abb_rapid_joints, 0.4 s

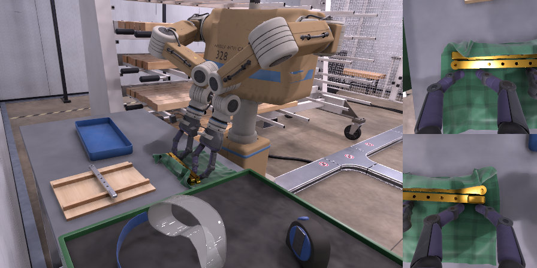R joints 83 -17 -116 90 -78 -26 -58, 338 -25 17, 36 -8 -93, -20 -98 0, 20, tips 0 -19 146, 0 18 146. L joints 91 5 -126 110 -56 -33 -90, 366 109 18, 37 -7 -93, -20 -98 0, 20, tips 0 19 146, 0 -18 146. Torso joints 580. Base. Camera 904 653 459, -66 -66 -37, -72 69 5
T_ROB_R: MoveAbsJ [83.5,-17.0,-115.8,90.4,-78.0,-25.7,-57.7], vmax, fine, tool0;
T_ROB_R: g_MoveTo 20.5;
T_ROB_R: Set_thumb [0.0,-18.9,145.8];
T_ROB_R: Set_index [0.0,18.2,146.4];
T_ROB_L: MoveAbsJ [91.5,5.3,-126.1,110.4,-55.6,-33.1,-90.0], vmax, fine, tool0;
T_ROB_L: g_MoveTo 20.1;
T_ROB_L: Set_thumb [0.0,19.0,146.2];
T_ROB_L: Set_index [0.0,-17.7,146.4];
Set_torso [579.9];
Set_base [0.0,0.0,0.0];

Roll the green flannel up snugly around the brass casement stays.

T_ROB_R: MoveAbsJ [83.6,-17.2,-115.5,91.1,-78.6,-25.6,-56.8], vmax, fine, tool0;
T_ROB_R: Set_thumb [0.0,-18.2,145.8];
T_ROB_R: Set_index [0.0,18.0,145.9];
T_ROB_L: MoveAbsJ [91.8,5.3,-125.8,111.3,-56.2,-33.0,-89.1], vmax, fine, tool0;
T_ROB_L: g_MoveTo 20.5;
T_ROB_L: Set_thumb [0.0,18.6,146.3];
T_ROB_L: Set_index [0.0,-18.6,146.4];
